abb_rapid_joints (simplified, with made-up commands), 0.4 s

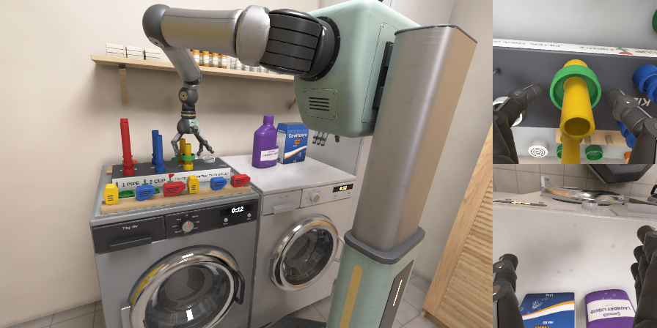R joints -25 110 19 142 -71 5 61, 325 -351 211, 0 0 -100, 0 100 0, 126, tips 0 -75 145, 23 74 147, 0 74 147, -23 74 147. L joints 102 30 -121 83 -66 12 43, 602 227 141, 1 1 -100, 18 98 1, 71, tips 0 45 145, 23 -98 133, 0 -43 147, -23 -97 134. Torso joints 840. Base. Camera -304 613 409, 75 -58 -30, -59 -80 6
T_ROB_R: MoveAbsJ [-24.6,110.5,18.6,142.5,-71.0,5.3,61.1], v10, fine, tool0;
T_ROB_R: g_MoveTo 126.1;
T_ROB_R: Set_thumb [0.0,-75.3,145.1];
T_ROB_R: Set_index [23.0,73.6,146.7];
T_ROB_R: Set_middle [0.0,73.6,146.7];
T_ROB_R: Set_ring [-23.0,73.6,146.7];
T_ROB_L: MoveAbsJ [102.0,30.1,-121.0,82.9,-66.1,12.4,42.7], v10, fine, tool0;
T_ROB_L: g_MoveTo 70.8;
T_ROB_L: Set_thumb [0.0,45.4,145.0];
T_ROB_L: Set_index [23.0,-97.7,133.1];
T_ROB_L: Set_middle [0.0,-43.1,146.7];
T_ROB_L: Set_ring [-23.0,-97.2,133.6];
Set_torso [839.8];
Set_base [0.0,0.0,0.0];

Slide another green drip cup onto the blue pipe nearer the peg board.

T_ROB_R: MoveAbsJ [-24.6,110.5,18.7,142.5,-71.0,5.3,61.2], v10, fine, tool0;
T_ROB_L: MoveAbsJ [106.3,45.0,-120.4,101.2,-65.1,1.4,46.3], v200, fine, tool0;
T_ROB_L: g_MoveTo 71.5;
T_ROB_L: Set_thumb [0.0,45.9,145.0];
T_ROB_L: Set_index [23.0,-102.7,129.1];
T_ROB_L: Set_middle [0.0,-42.9,146.7];
T_ROB_L: Set_ring [-23.0,-102.3,129.8];
Set_base [0.0,0.1,0.0];
